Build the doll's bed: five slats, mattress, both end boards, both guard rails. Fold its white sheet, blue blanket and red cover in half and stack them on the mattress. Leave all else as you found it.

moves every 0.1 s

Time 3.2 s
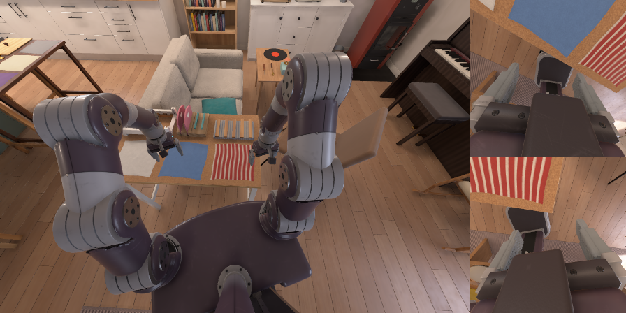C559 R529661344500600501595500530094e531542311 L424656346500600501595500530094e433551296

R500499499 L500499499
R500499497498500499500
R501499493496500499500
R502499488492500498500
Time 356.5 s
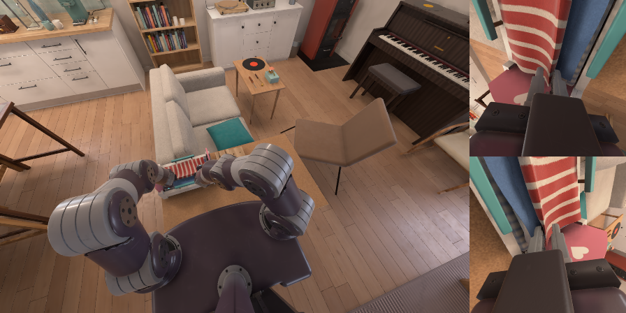C559 R451712356481580558476439576016e492608302 L403712341467588534518542411016e431599292

R501499498497500499500
L501499499
hold
hold
hold
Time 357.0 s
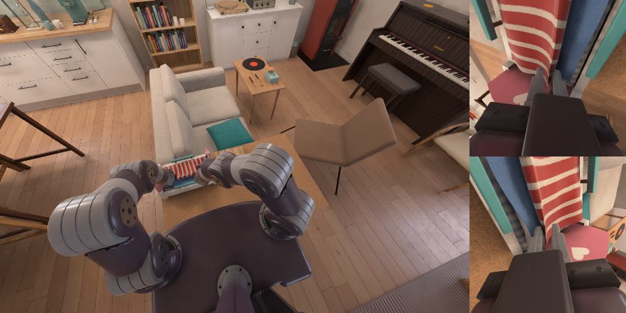C559 R451712356482581555475442577016e491607303 L403712341467588535518542411016e431599292

hold
R502499497498500499500 L501499496499500500500
R503499493496500499500 L502500493
R504500489493500498500 L503500490498500499500
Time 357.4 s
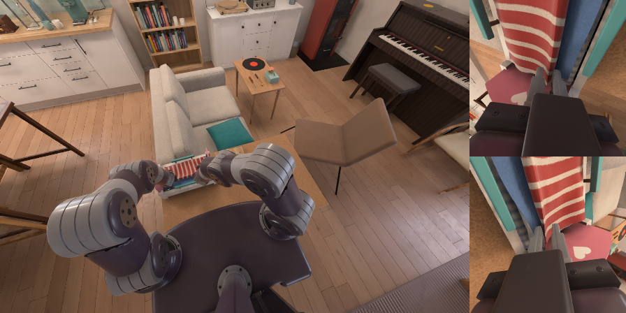C559 R451712354483584552475445580016e491605303 L403713339467588533518541410016e431599292

R505499487491500497500 L505499488498500499500
R504496489492500497500 L504496489498499499500
R503493491494500498500 L503494490498499500500
R503490493496500499500 L503491492
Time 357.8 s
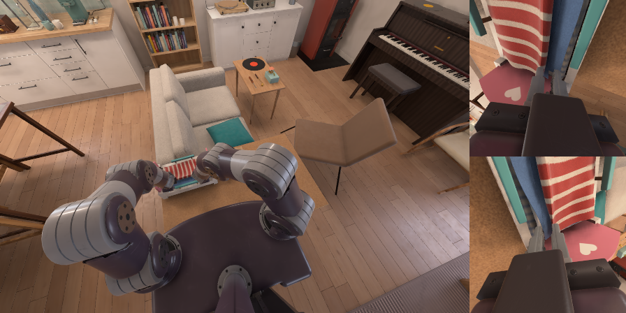C559 R452710350486589543473455585016e488599305 L405711335468590531519538409016e431596291

R503488494497500499500 L503489493499500499500
R502487494497500499500 L502487494
R502488495497500499500 L501487495499500499500
R501488497497501499500 L501487496
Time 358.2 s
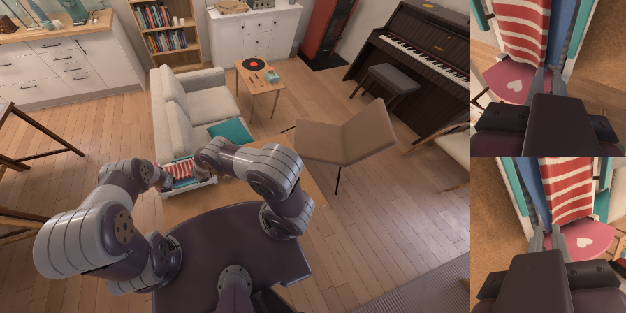C559 R453705348487591539472458587016e488593306 L405706333469590530520537409016e431591289

R501488497497501499503 L501487497498499499503
R501487498496500498500 L501487498497499498500
R501487499496500498500 L501487499497499498500
R501487499496500499500 L500487499497499498500
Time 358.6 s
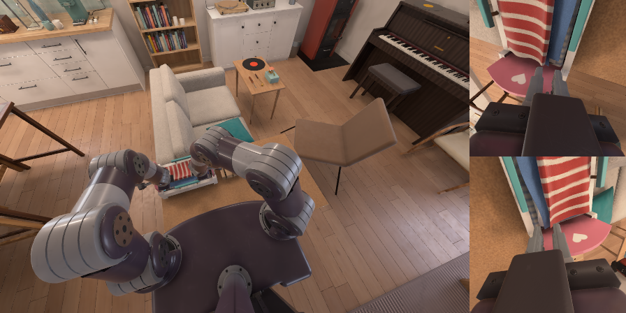C559 R453700348489593535472464589019e485585308 L405700332471592526522533408019e430584291

R501487498496500499500 L500487499497499498503
R501487499495500498500 L501486499497499498500
R501487499495500498504 L501487499497499498500
R501487499496500499500 L501487499496500498500
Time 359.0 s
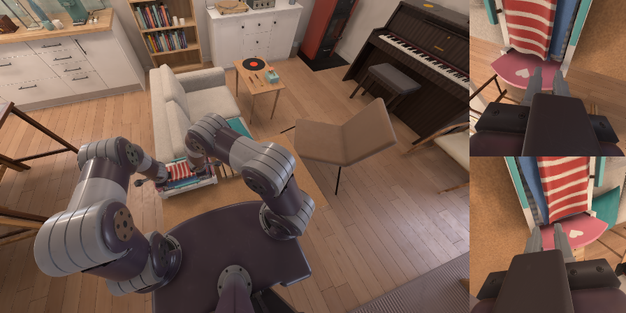C559 R453695347491595528471470591023e482578312 L405695332474594522524528407022e429577294

R501488499496500499500 L501487498496500498500
R501490499497500499500 L501489498
R502493498497500499500 L501492499499499499503
R502496498
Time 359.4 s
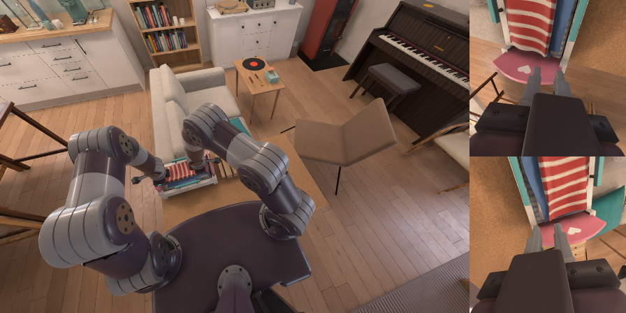C559 R453691347492597524471474592023e481572314 L405691332476595519525525406025e427571297

hold
hold
R501499499
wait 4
R504495495499500499509 L501496495499500500505
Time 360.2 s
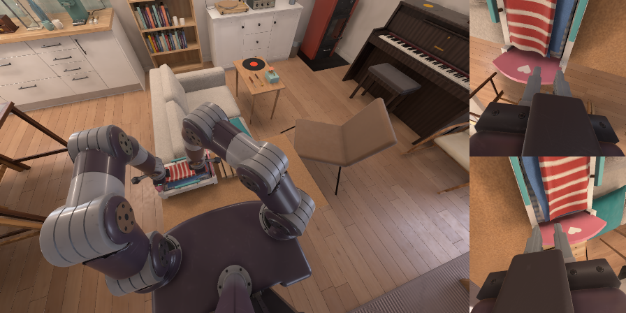C559 R453691347492597524471475592023e481572315 L405691332476595519525525406025e427571298

R508490491497500499525 L502492491498500499516
R512485486495500499500 L503488487498500498500
R515483483494500498510 L504486484498499497511
R520484483494500498500 L503487483497499497500
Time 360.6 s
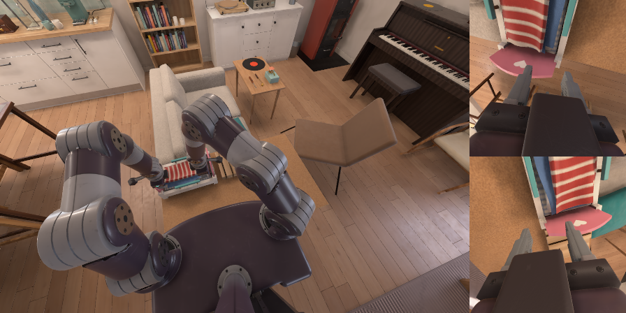C559 R457685342494598518470481594058e482565314 L406687327478596516526521406052e427566296

R524486485495500498507 L502488483497499497509
R529488487496500498500 L502489482497500497500
R533490489496500498506 L502489481497500497507
R534492490496500499500 L502489479497499497500
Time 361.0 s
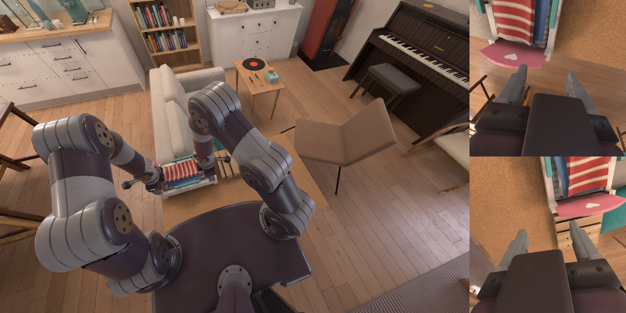C559 R468680337497599512470488595071e488558314 L406682320483598512527516405067e425559294

R533493491497500499506 L501490477497499497508
R533494492497500499500 L500491476497500497500
R532493492496500499507 L500491476497500497507
R532493492496500498500 L500492477497499497500
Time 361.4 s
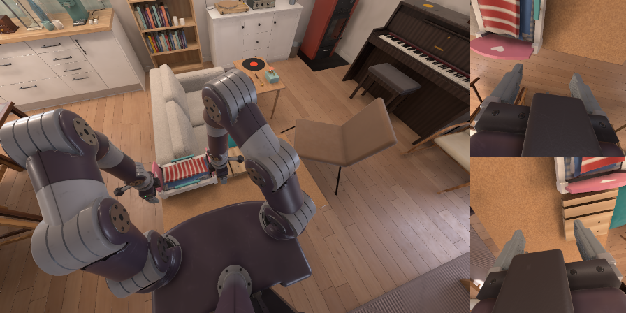C559 R480678334497600507470492595085e496553316 L406678312487599509528512405083e422553290

R531493492497500498506 L499492478497499497508
R532493492497500498500 L499492477497500497500
R531493493497500499503e520493501 L500493478497500498503
R525494494497500499500e518494500 L500494482498499498500
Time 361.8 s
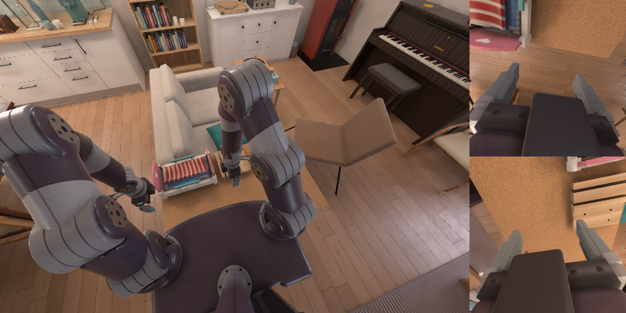C559 R495674331499600502469497595093e504549317 L405674301491600504529507405093e419549286

R518495496e514496498 L501495486
R510496498e508498498 L501498492499500499500
Re502500499
hold
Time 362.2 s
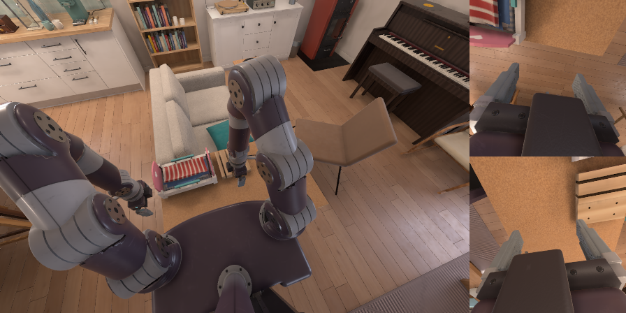C559 R500673330500600501469499595093e507547317 L405672298493600503530505405093e417547285

R500500499
hold
hold
hold
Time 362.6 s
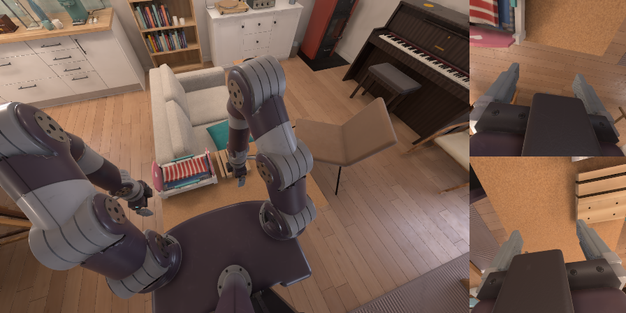C559 R500673330500600501469499595093e507547317 L405673298493600503530505405093e417547285

hold
hold
hold
hold
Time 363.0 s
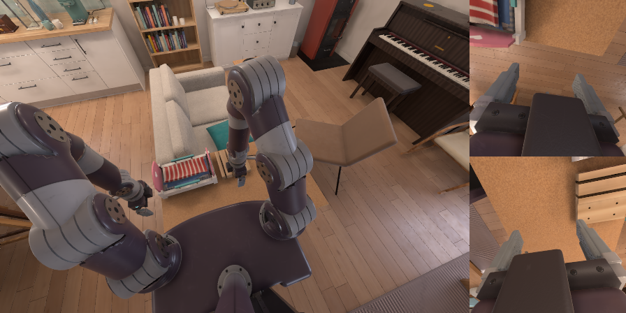C559 R500673330500600501469499595093e507547317 L405673298493600503530505405093e417547285

hold
hold
hold
hold
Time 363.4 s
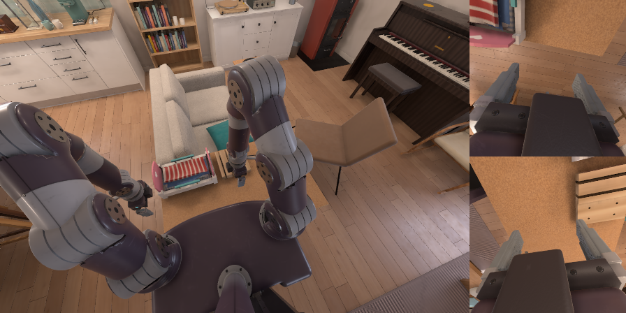C559 R500673330500600501469499595093e507547317 L405673298493600503530505405093e417547285

done
